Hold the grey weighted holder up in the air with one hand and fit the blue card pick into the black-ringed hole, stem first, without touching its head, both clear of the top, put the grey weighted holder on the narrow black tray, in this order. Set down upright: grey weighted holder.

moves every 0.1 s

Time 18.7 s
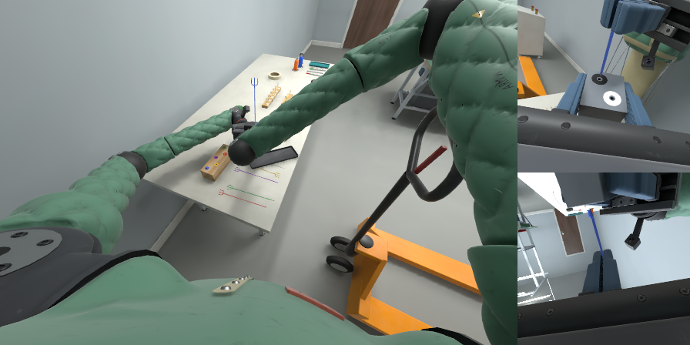C551 R496604397517523596401505516001e587514346 L495623387544502410411488456048e381615346

R500504497
R500504497
R501504497
R501504497
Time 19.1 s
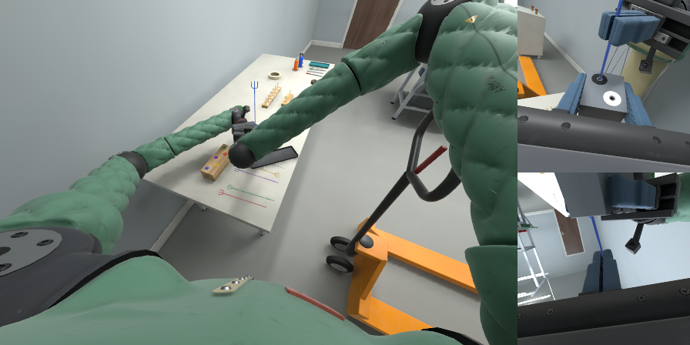C551 R496607396517523596401505516001e586516347 L495623387544502410411488456048e382615346

R501503497
R500503497
R500503497
R501504497
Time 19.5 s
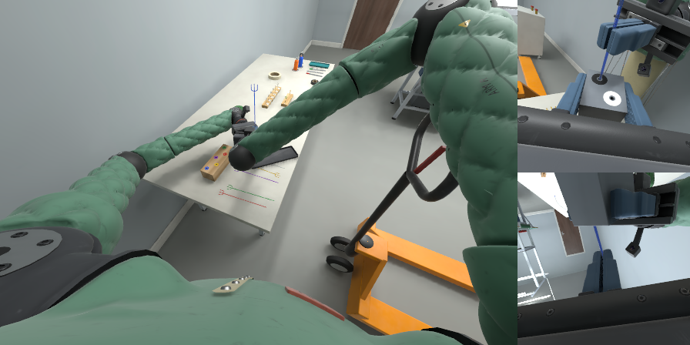C551 R496609395517523596401505516001e585517347 L495623387544502410411488456048e381615346

R501504497
R501504497
R501504497499500500500
R501504497
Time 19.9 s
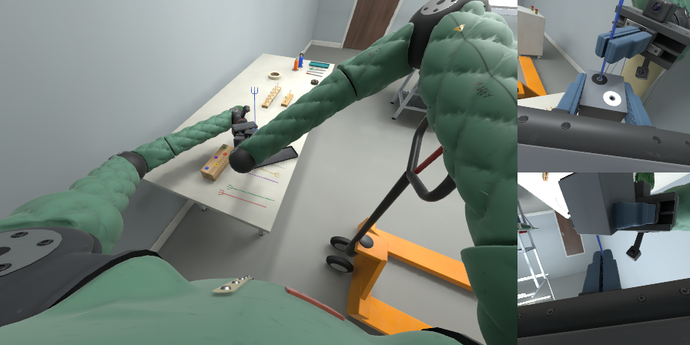C551 R496611395517524596401505516001e585519348 L495623387544502410411488456048e382615346

R501504497
R500504497
R500504497
R501504497
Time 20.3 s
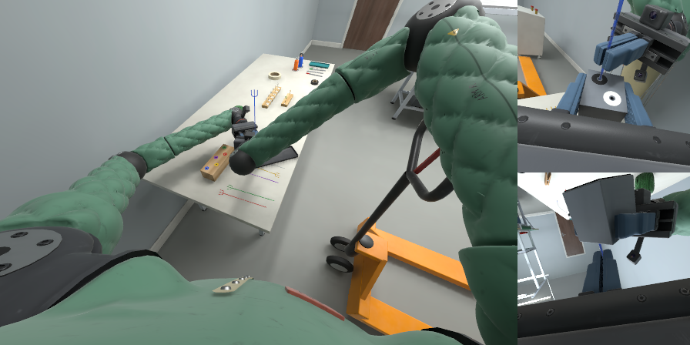C551 R496614394517524596401505516001e584520348 L495623387544502410411488456048e381615346

R501504497
R501503497
R501503497
R500504497
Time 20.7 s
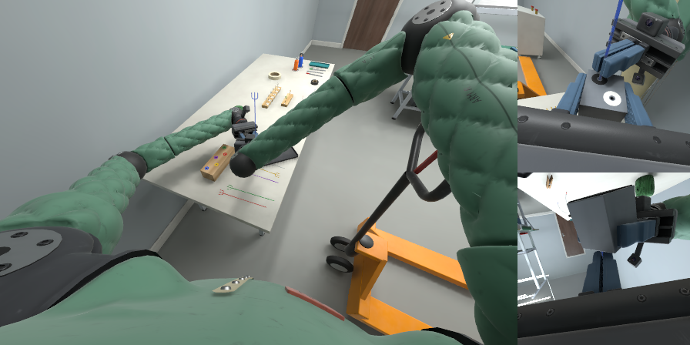C551 R496616393517524596401505516001e584522349 L495623387544502410411488456048e381615346

R500504497
R500504497
R501504497 L501497499
R501505497
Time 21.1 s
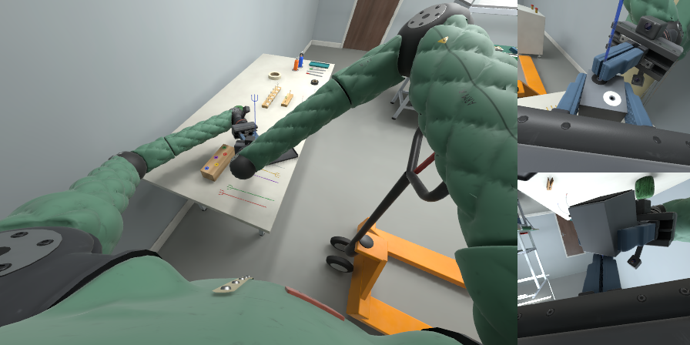C551 R496617393517524596401505516001e583523349 L495624387544503410411488456048e381615346

R501497499 L501497498
hold
hold
L500498499
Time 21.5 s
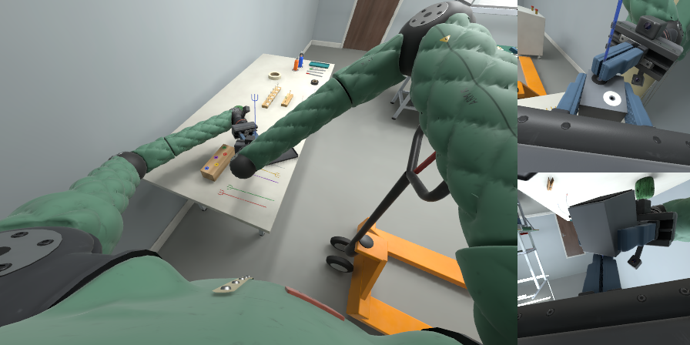C551 R496617393517524596401505516001e583523349 L495623387544502410411488456048e381615346

hold
hold
R500499498501500500520
hold
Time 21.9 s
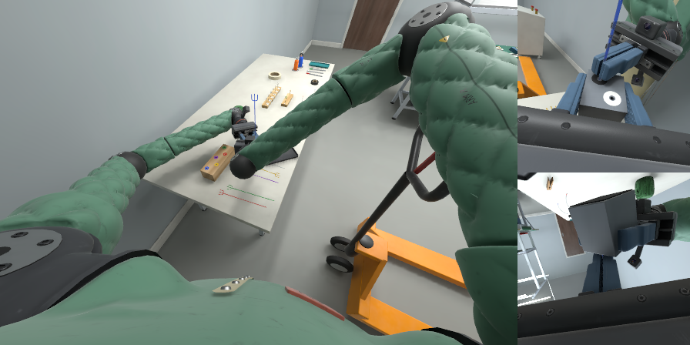C551 R496617393517524596401505516003e583523349 L495623387544502410411488456048e381615346

hold
R501498499
hold
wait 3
R500497493
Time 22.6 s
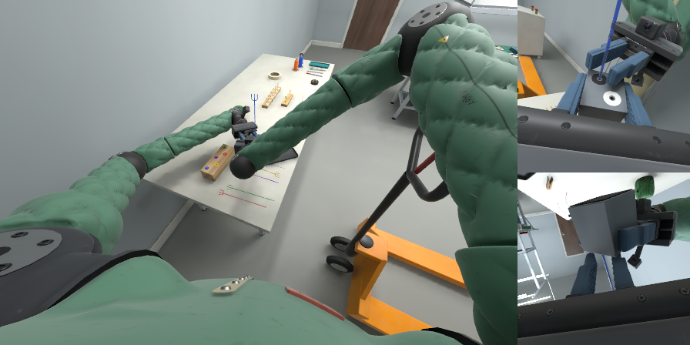C551 R496617393517524596401505516021e583523349 L495623387544502410411488456048e381615346

R499495485
R496492472e486490500
R493489462e465469498 L502498499
R492487457500500500500e461465497 L504500500502500500500
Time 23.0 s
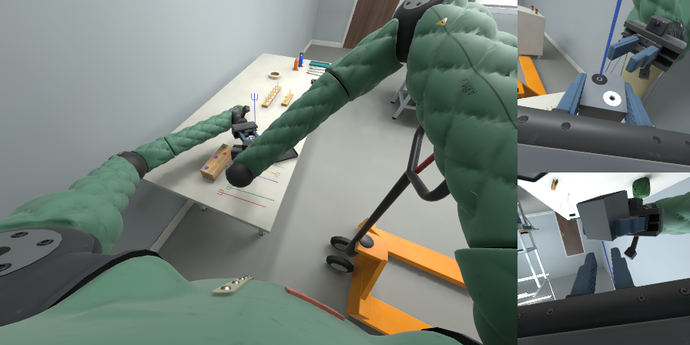C551 R494614383516524596401504516021e576516348 L495623387544502410411488456048e381615346

R493487457e464470496 L507503503503500500500
R496491466e470477496 L516511507505501500500
R499494479e478485496 L525517512507501501500
R501496491e493496499 L531522516510501501500
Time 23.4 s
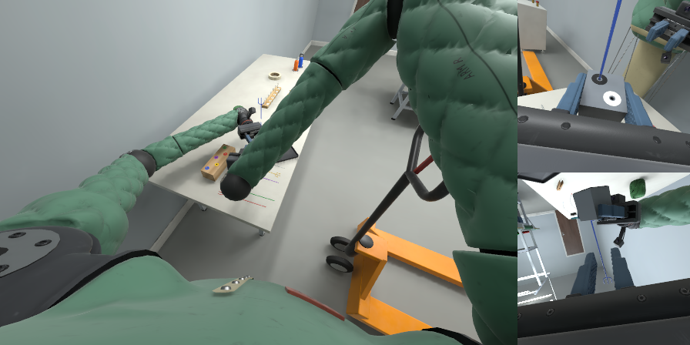C551 R492611370516524596401504515021e564506347 L501628391543508410411491456048e389616350

Re498501500 L534526518511501500500
L534527518511501500500
L532526517511501500500
L524525512509500500500
